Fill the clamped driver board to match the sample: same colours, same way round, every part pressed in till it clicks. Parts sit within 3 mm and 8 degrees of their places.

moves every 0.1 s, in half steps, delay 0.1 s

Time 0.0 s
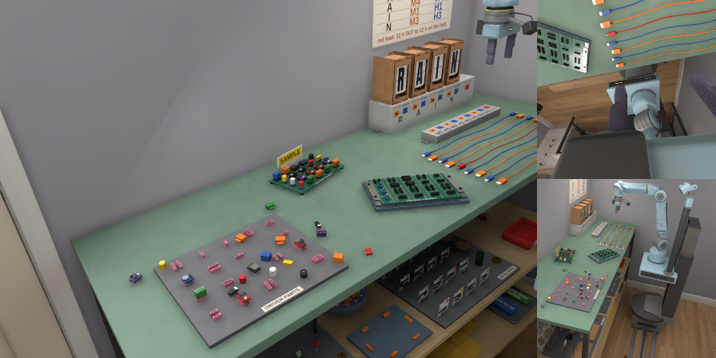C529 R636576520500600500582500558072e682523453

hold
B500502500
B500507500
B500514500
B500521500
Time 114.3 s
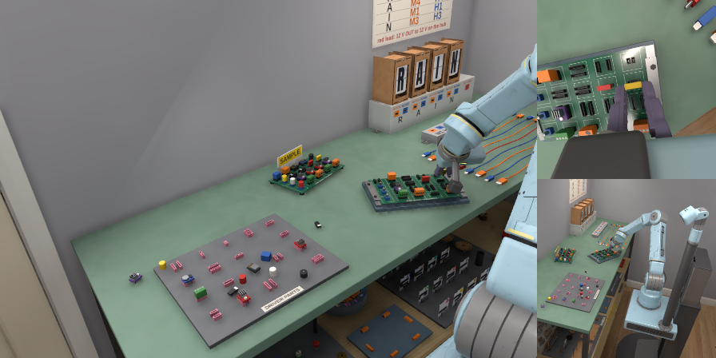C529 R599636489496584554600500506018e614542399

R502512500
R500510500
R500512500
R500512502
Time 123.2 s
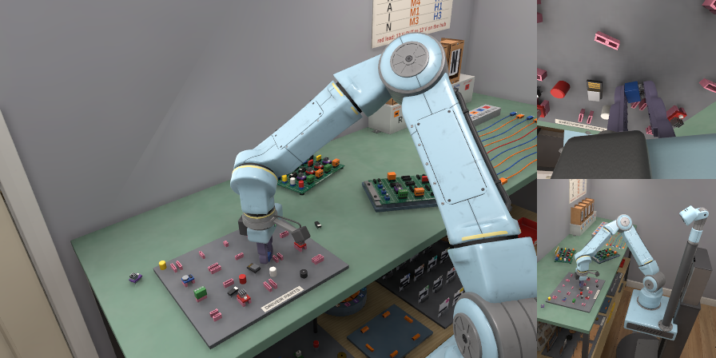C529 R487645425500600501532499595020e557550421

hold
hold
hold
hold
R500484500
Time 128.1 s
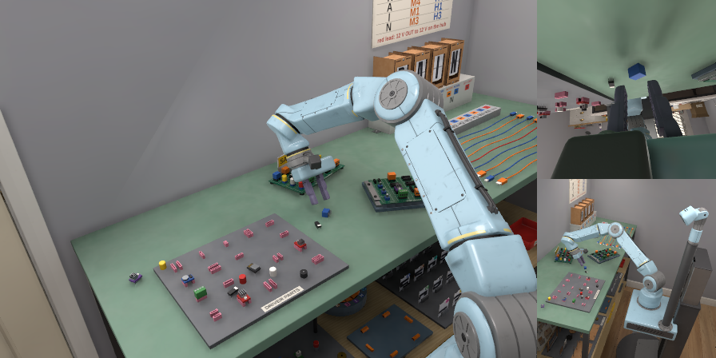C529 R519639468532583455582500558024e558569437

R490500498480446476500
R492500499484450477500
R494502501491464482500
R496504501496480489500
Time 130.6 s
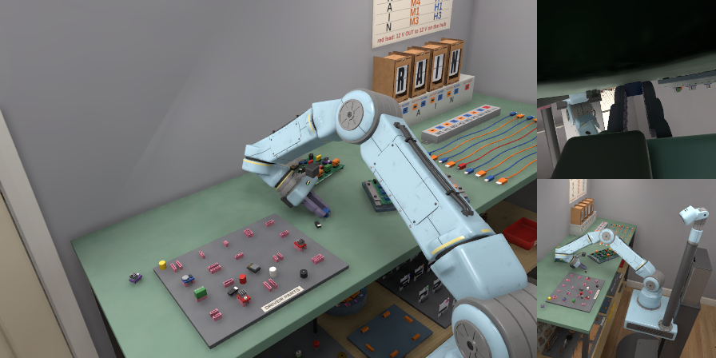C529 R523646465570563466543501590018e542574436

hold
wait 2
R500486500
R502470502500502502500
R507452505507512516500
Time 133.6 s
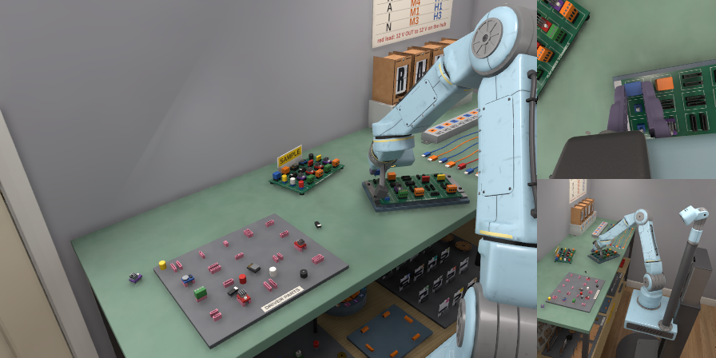C529 R559635496496577564600500507017e589540410

hold
R500506500498502500500
R502514500
R502514500498502502500
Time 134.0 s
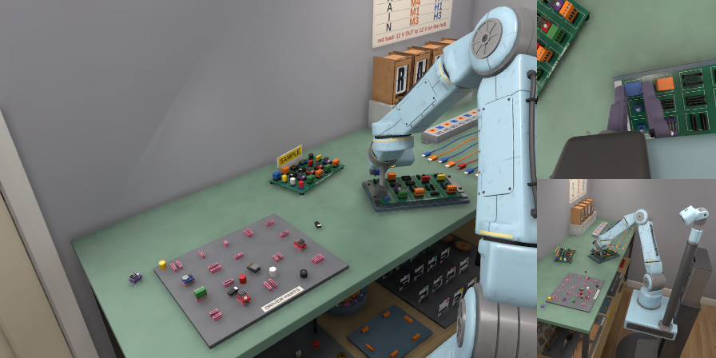C529 R559635496496577564600500506017e589540410

R500512500
R498512500
R500514500
R500516500
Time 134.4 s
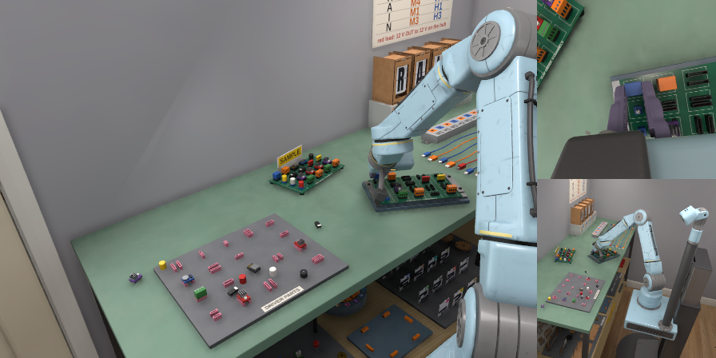C529 R559638496496577563600501505017e589542412

R500520502
hold
R499520504
hold
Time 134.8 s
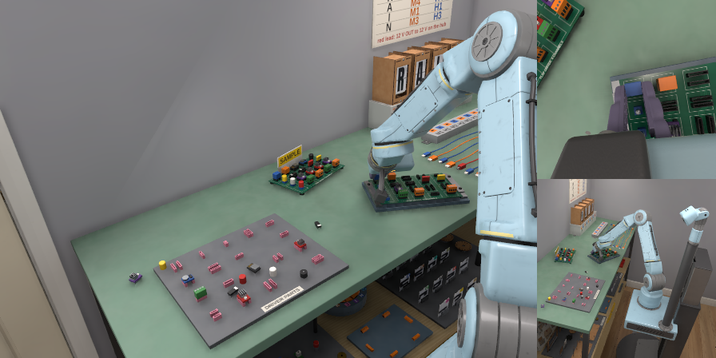C529 R559638496497577564600500505017e590542412

hold
R500512502
R500504500
R500498500
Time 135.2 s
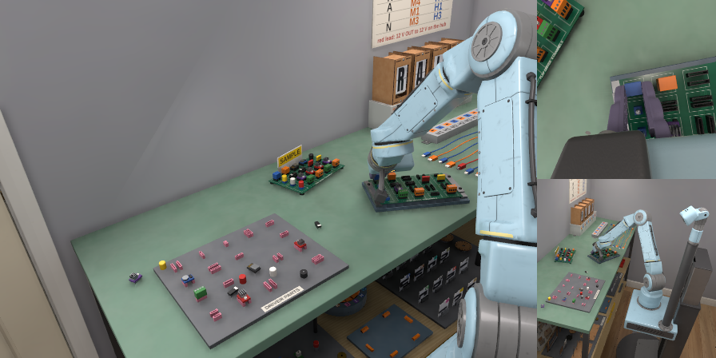C529 R559638496496577564600500505017e590542412

R500490500
R500484500
R500482500
R500488500
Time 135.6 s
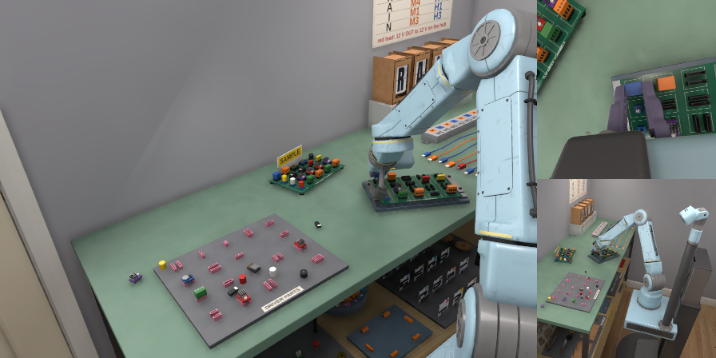C529 R559636496496578563600501505017e589541410

hold
hold
R500506502
R500514502498500500500
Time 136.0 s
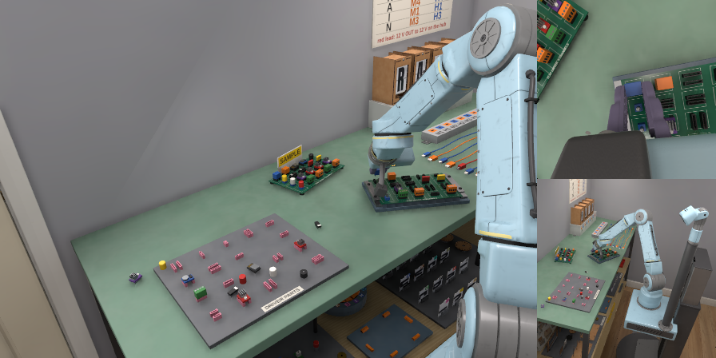C529 R559634496496578563600501505017e588540409

R500516502
R500514500
R500512500
R500512500
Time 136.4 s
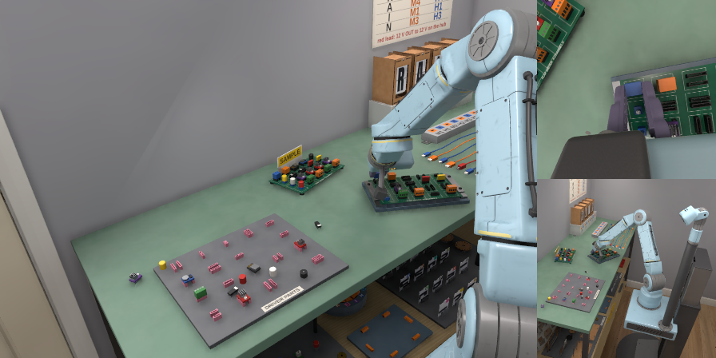C529 R559637496496578562600501505017e589541412

R500516502
R499520504
hold
hold
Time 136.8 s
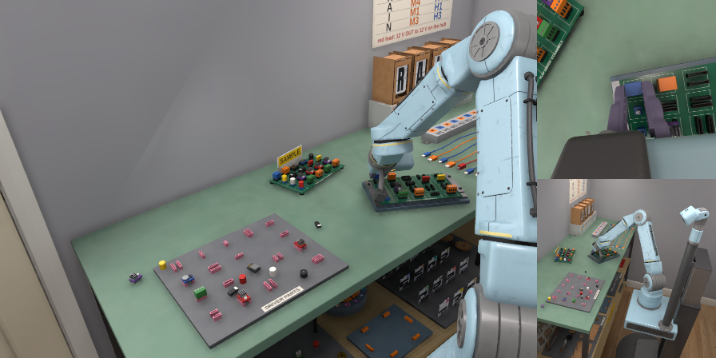C529 R559638496497577563600500505017e589542412

R499512504
R500504502
R500498502
R500490502
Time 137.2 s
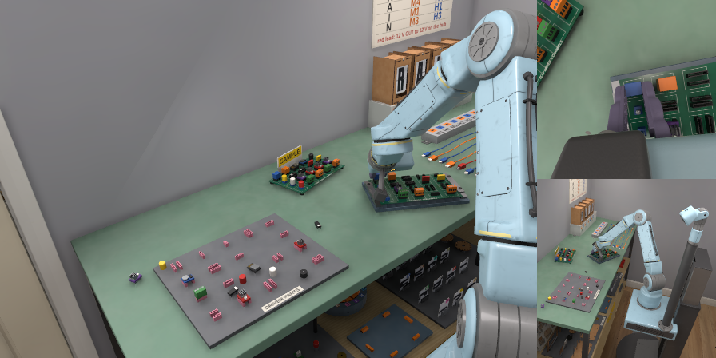C529 R559638496497578563600500505017e589541412

R500482500
R500480500
R500488500
hold
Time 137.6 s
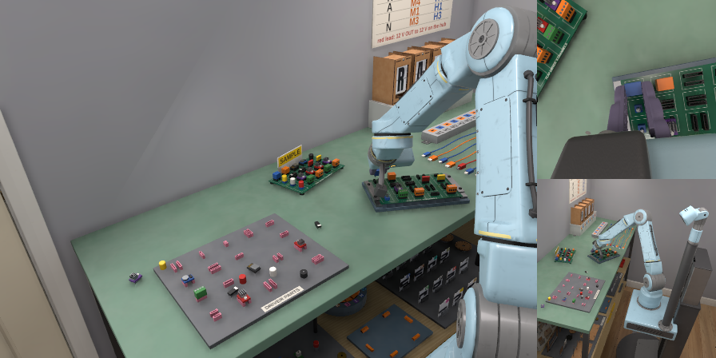C529 R559635496496578562600501505017e588540410

hold
R500508498
R499514496
R499516496
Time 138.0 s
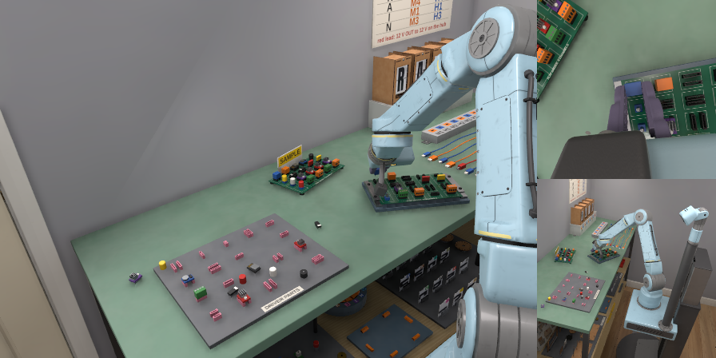C529 R559635496496578562600501505017e588540410

R500514498
R502514500
R500514500
R500516502
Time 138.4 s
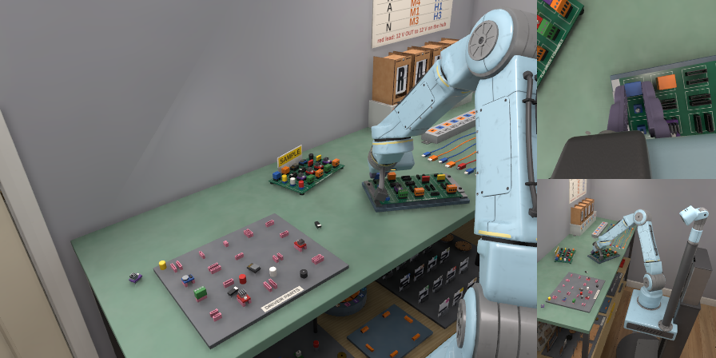C529 R559637496496578562600500505017e588541411

R499518504
hold
hold
R500516502
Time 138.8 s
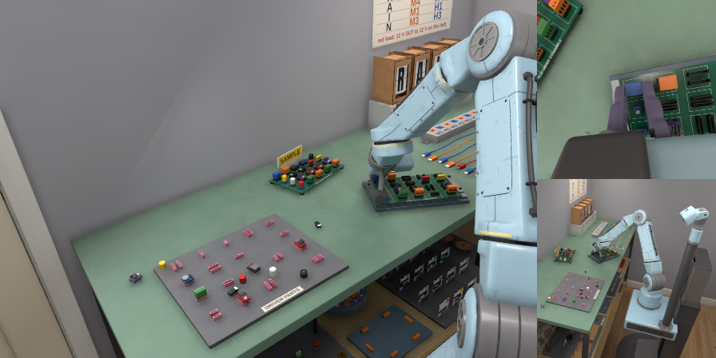C529 R559638496497577563600500505017e589542412

R499518504
hold
hold
hold
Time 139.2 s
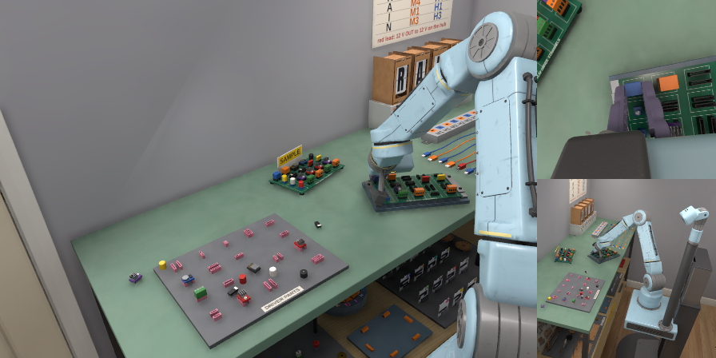C529 R559639496497578563600500505017e589542413

R500506500
R500500498
R501498496
hold
hold
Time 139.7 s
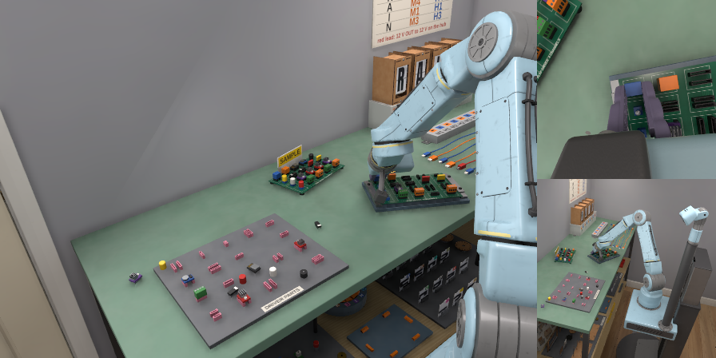C529 R559639496496578563600501505017e589542412

R500498498500500500510
R500498498500500500505
R500498498
hold
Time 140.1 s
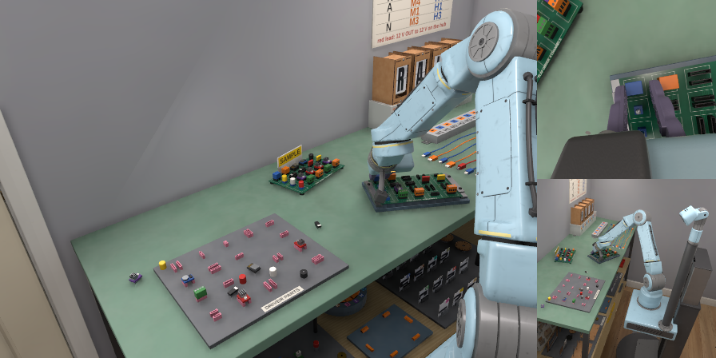C529 R559639496496578563600501506026e589542412

hold
R498502500
R496494499
R498480500
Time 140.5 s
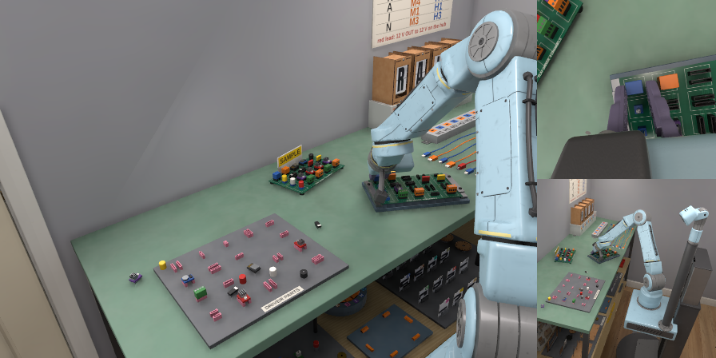C529 R559639496496578562600501505023e589542412

R490464488498500500500
R469454466494500499500
R449458442490500498500
R434474424484500499500
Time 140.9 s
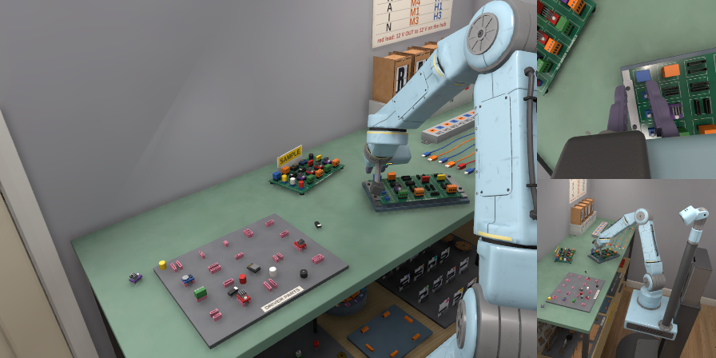C529 R554630491496580560600500505023e585537406

R427488416480500499500
R426496414478500498500e486486475
R426500414476500500500
R426500414476500500500
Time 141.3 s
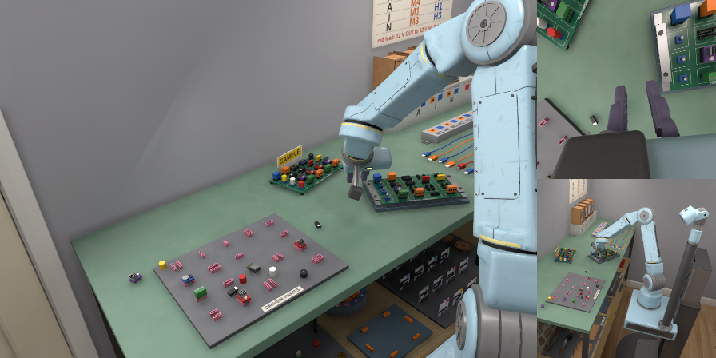C529 R539628472497588548600500505023e580532398

R424502414476500498500
R424502412476500498500
R424502412476500500500e481502505
R424502414478500500500e482504511
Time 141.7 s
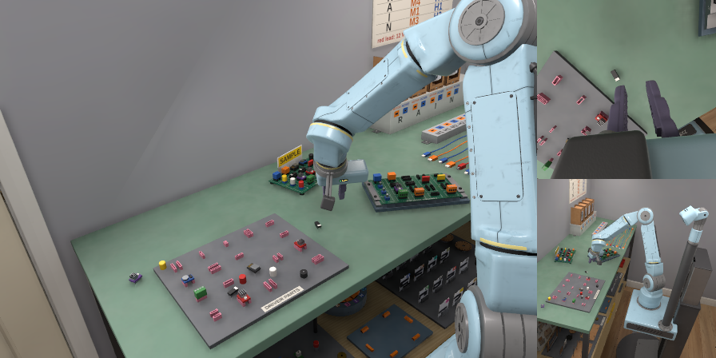C529 R522627452499595532600500505023e575530395

R425502416478500500500
R422502413476500498500
R426504414476500498500
R426508414476500500500e465518528
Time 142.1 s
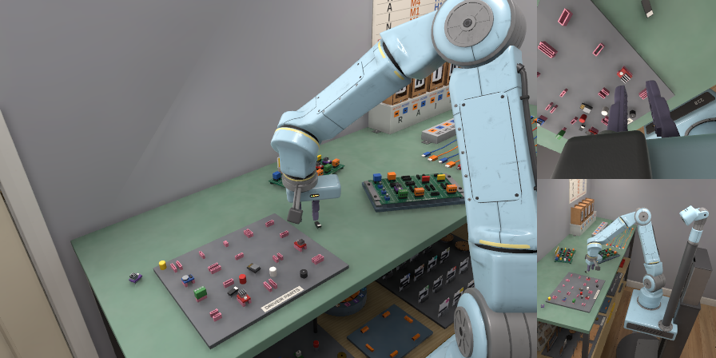C529 R506628433500599515600500505023e569531397

R429516419480500500500e462522532
R437526430484500499500e456522529
R452528447490500500500e461520524
R473528471
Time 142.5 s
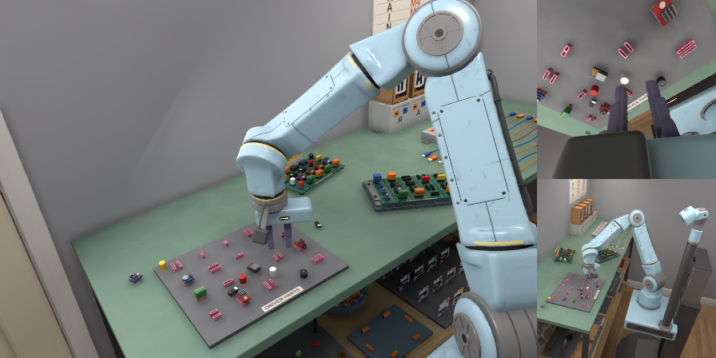C529 R492632416500600501600500505023e560535402

R492520488
hold
R500502500
hold
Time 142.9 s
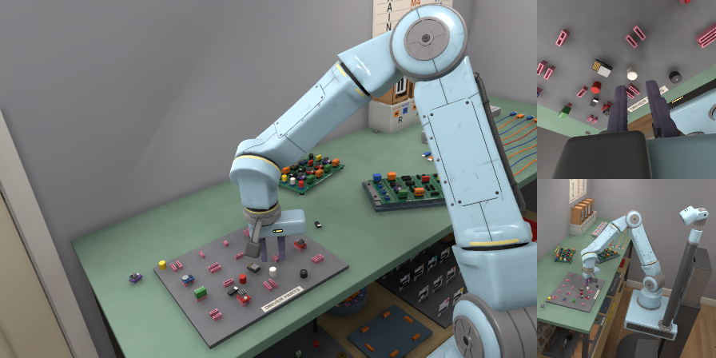C529 R490635414500600501600500505023e556537405

hold
R500512500498498500500
R500526500
R500532500498500500500
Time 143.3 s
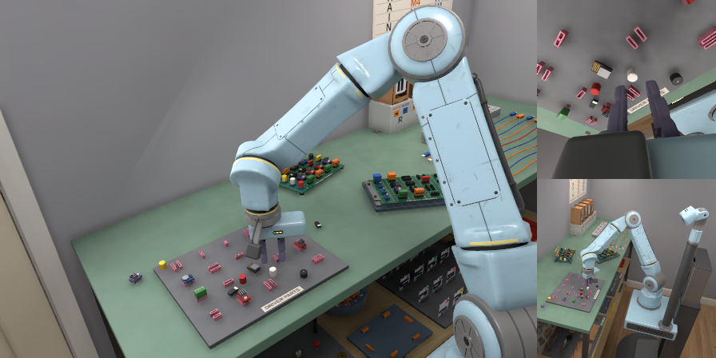C529 R490637414500600500600500506023e556538405

R500530500
R500526500
R500518500
R502510500
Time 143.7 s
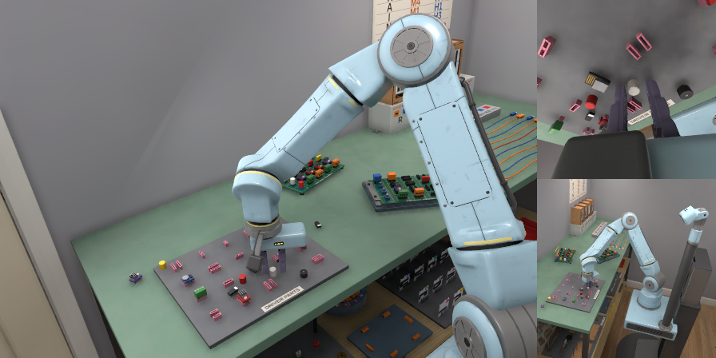C529 R490643414500600499600500506023e553540409

R504506501
hold
hold
R500500500500500500477
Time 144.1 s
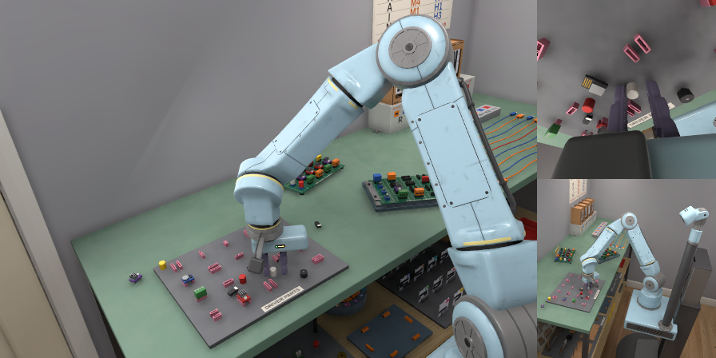C529 R490644414500600499600500506023e553541409

hold
hold
hold
hold
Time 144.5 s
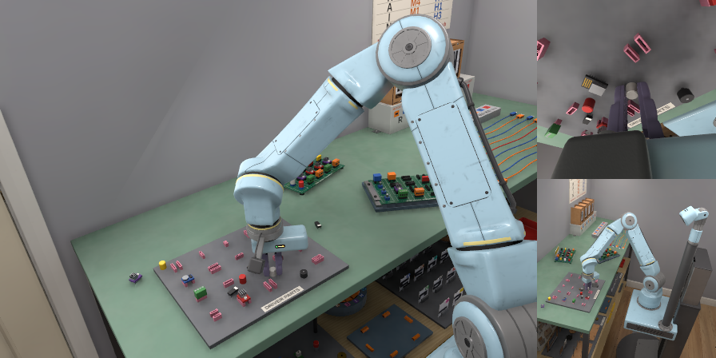C529 R490644414500600499600500506013e553541409

hold
hold
hold
R500486500
R504468503
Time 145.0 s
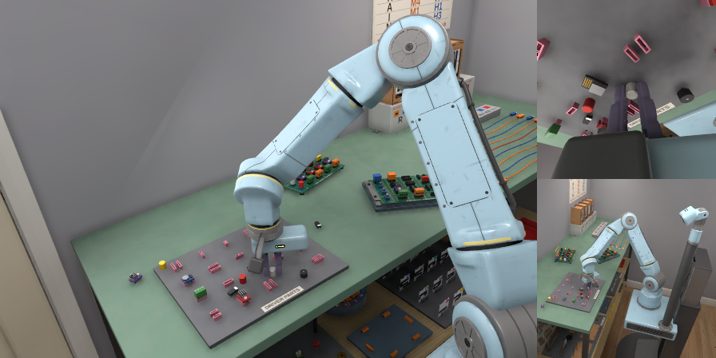C529 R490644414500600499600500506012e553541409

R519448518e538480482
R537438535e554476479
R559448557e562480482
R577466572e565488489
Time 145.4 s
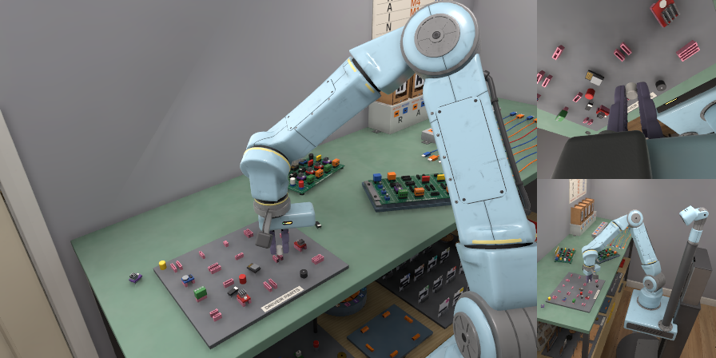C529 R496632419500600499600500506012e561537405

R586484580e561496499
R587494582e558502504
R589498585500500498500e555506510
R589500583e551510513
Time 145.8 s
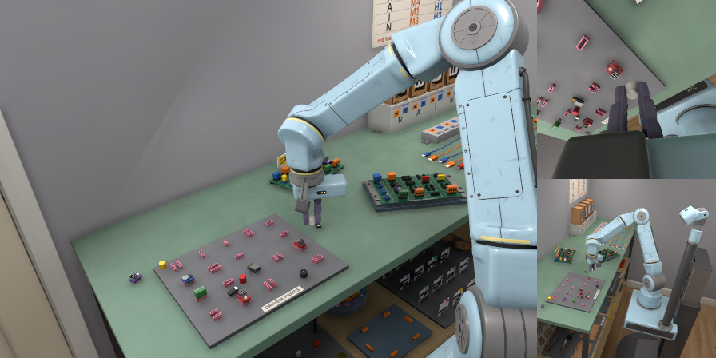C529 R512629435499600499600501506012e575535404

R587500582e548514515
R589500583e548516516
R587502582e546520518
R587502582e543522522
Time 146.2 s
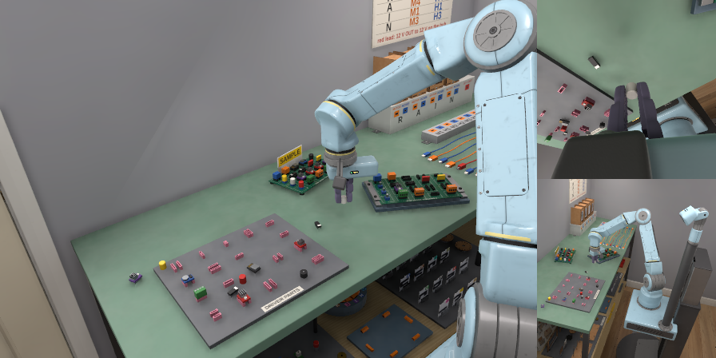C529 R534629456500600499600500506012e586538408

R585502582500498500500e543526524
R585506582e540530527
R578514575e536534529
R564520562502500498500e528532527
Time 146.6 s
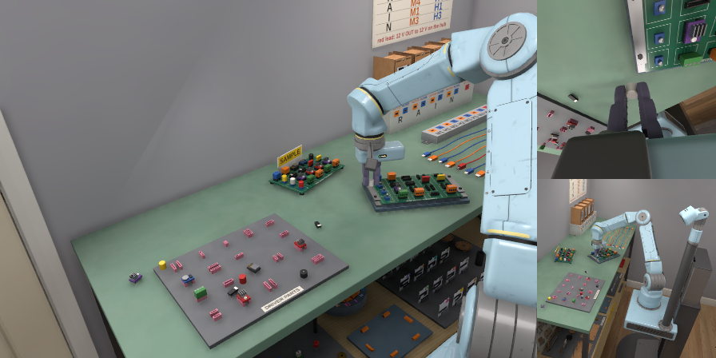C529 R552630474500600499600500507012e595544413

R544524540
R519524518
R505514505
hold
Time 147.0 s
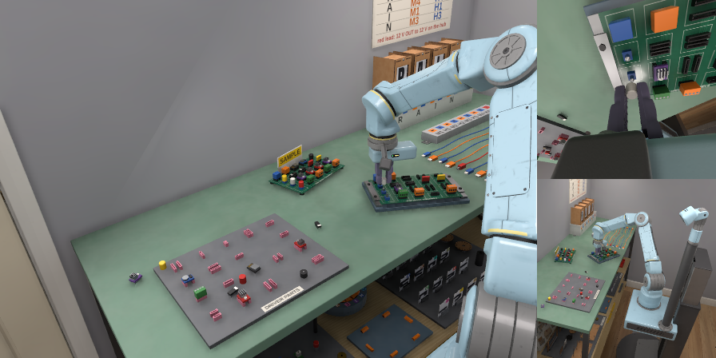C529 R560635481500600500600500507012e600550418

hold
hold
R500506500
R502512500
R502514500500500502500
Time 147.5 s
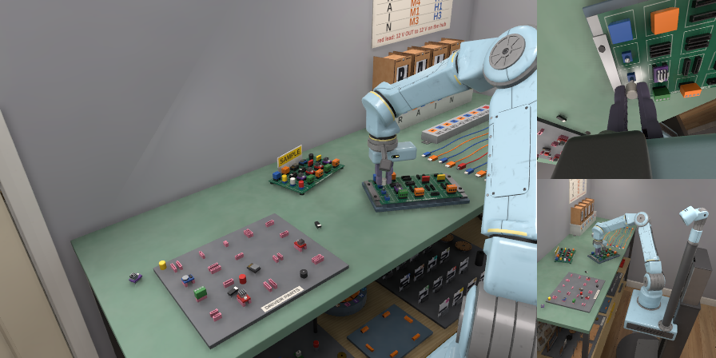C529 R560635481500600500600500507012e600550418

R500512500
R500514500
R498518500
R500526500
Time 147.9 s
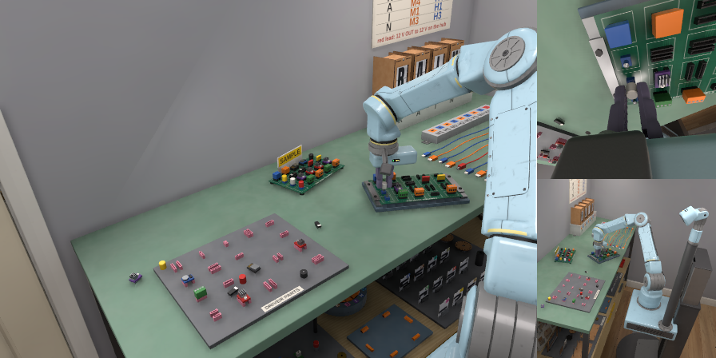C529 R560638481500600500600500507012e600551419

R500530500
R500514500
R500514500
hold
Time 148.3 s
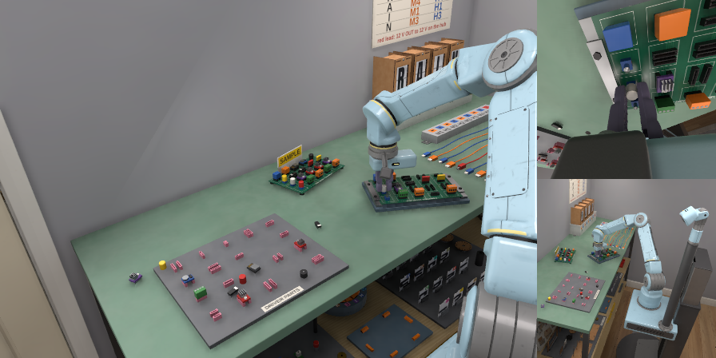C529 R560640481500600500600500507012e600552420

hold
R500516500
R500518500
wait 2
R500508500
R500500500
R500498500
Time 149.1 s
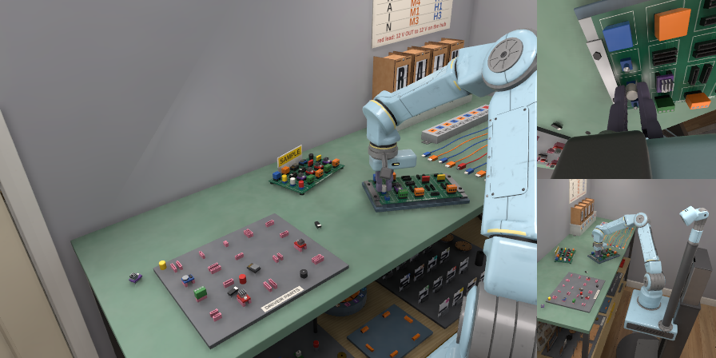C529 R560640481500600500600500507012e600552420

hold
hold
R500498500500500500510
R500498500500500500505
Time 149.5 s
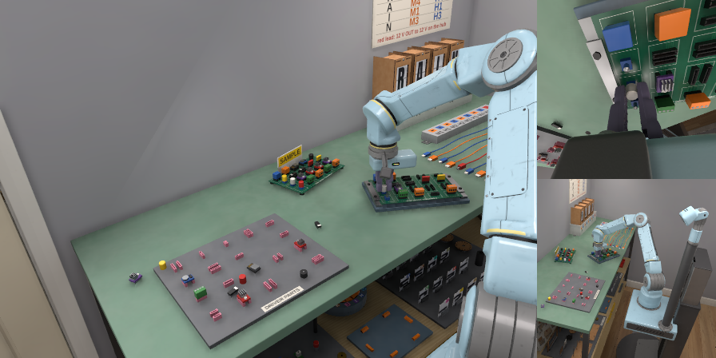C529 R560640481500600500600500507012e600552420

hold
hold
R500500500
R498500500
R498492502
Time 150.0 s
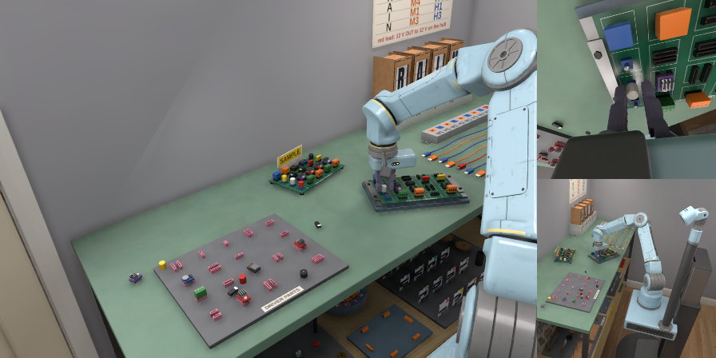C529 R560640481499600500600501507017e600551420

R498478500
R486464489500502500500e495482485
R462456471500506500500e484472475
R438460451500512500504e469464470
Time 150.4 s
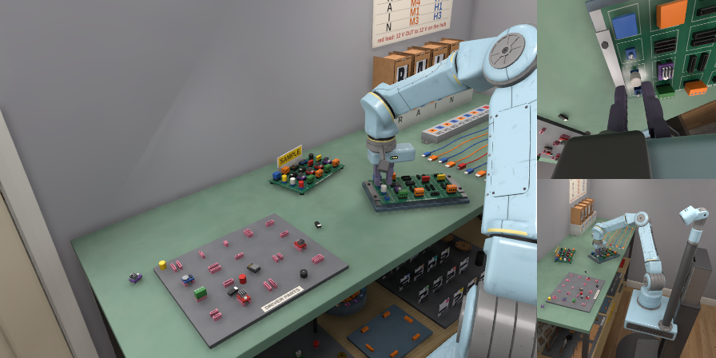C529 R558634479499600500600501506017e599549418

R420474435500518500500e459464468
R413486430500522500500e452468473
R409494427500526500500e449472477
R408498425500526500500e447476479
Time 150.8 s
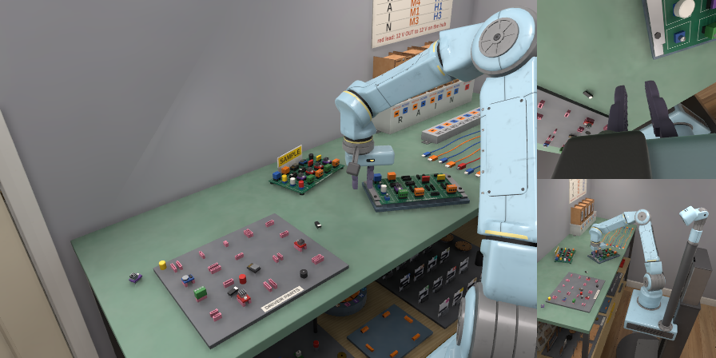C529 R540629465500600500600500491021e591542411

R409500427500526500500e447480481
R409500427500526500500e446484482
R409500425500526502500e444486484
R409500427500526502500e444488486
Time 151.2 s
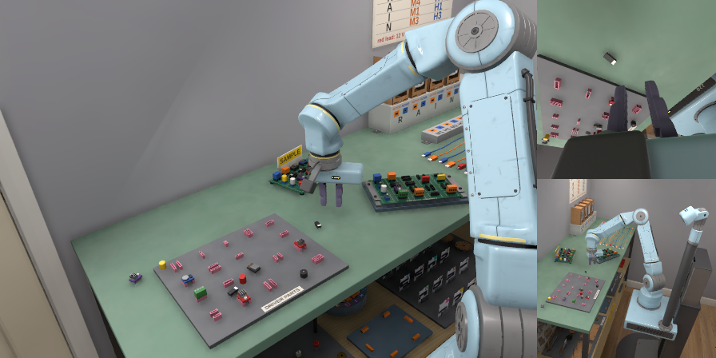C529 R520629449500600500596500471021e579537407

R407500427500526500500e441492488
R409500427500526500500e441498488
R411500428500526502500e441500490
R411502428500526502500e439502491
